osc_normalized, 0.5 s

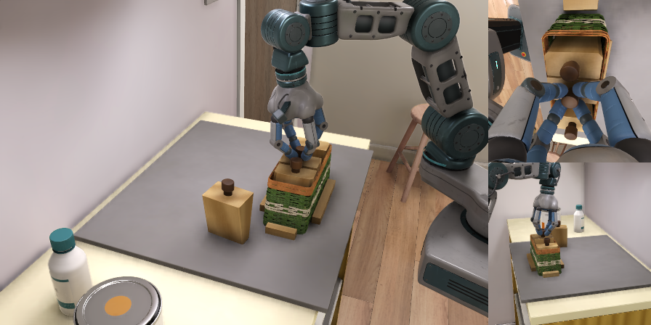R 437 217 150, -12 -16 -98, 90 -43 -4, 17, tips 0 -17 157, 19 0 157, 0 19 157, -18 0 157. Camera -22 950 617, 56 -66 -50, -76 -65 1

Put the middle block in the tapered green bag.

[-0.003, 0.005, -0.032, 0.002, 0.004, -0.001, 0.60, -0.006, -0.169, 0.056, 0.229, 0.006, 0.109, -0.016, 0.231, 0.109, -0.212, 0.006, 0.094]
